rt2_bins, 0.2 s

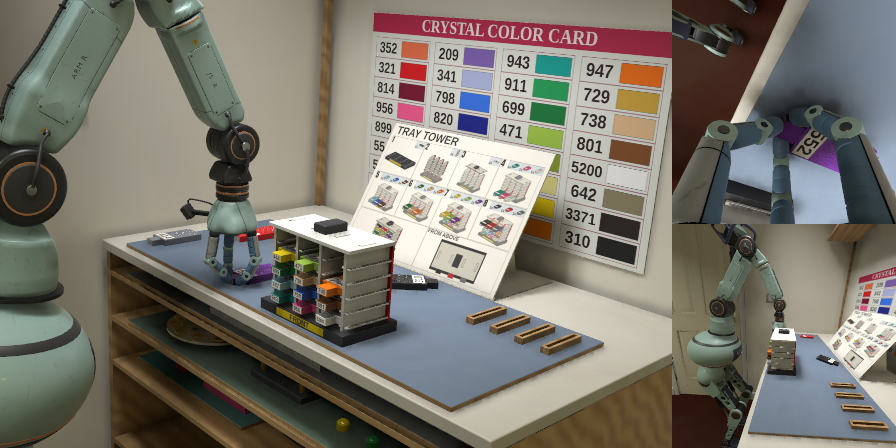R 348 -23 23, 1 0 -100, 100 3 1, 14, tips 0 -10 142, 18 5 145, -16 5 145. Base. Camera -471 -1240 527, 64 73 -26, 76 -65 5

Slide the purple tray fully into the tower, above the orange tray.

0 128 127 134 128 128 128 255 128 128 128 128 128 128 128 128 128 128 128 128
